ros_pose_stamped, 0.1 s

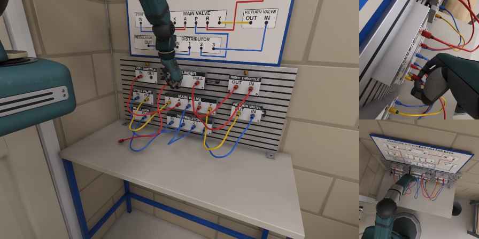R 657 44 270, 32 60 -74, 2 -78 -62, 2, tips 18 35 106, 19 57 107, 7 46 63. Camera -59 -391 466, 81 43 -39, 47 -88 2
pose: {position: {x: 0.6571, y: 0.0440, z: 0.2702}, orientation: {x: -0.931, y: 0.043, z: -0.156, w: 0.328}}
gripper: {position: 0.0016}
thumb: {thumb_x: 0.0180, thumb_y: 0.0349, thumb_z: 0.1059}
index: {index_x: 0.0190, index_y: 0.0573, index_z: 0.1069}
middle: {middle_x: 0.0066, middle_y: 0.0455, middle_z: 0.0626}

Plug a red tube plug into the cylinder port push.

pose: {position: {x: 0.6644, y: 0.0434, z: 0.2700}, orientation: {x: -0.934, y: 0.027, z: -0.147, w: 0.325}}
gripper: {position: 0.0000}
thumb: {thumb_x: 0.0203, thumb_y: 0.0526, thumb_z: 0.0958}
index: {index_x: 0.0221, index_y: 0.0410, index_z: 0.0954}
middle: {middle_x: 0.0066, middle_y: 0.0449, middle_z: 0.0619}
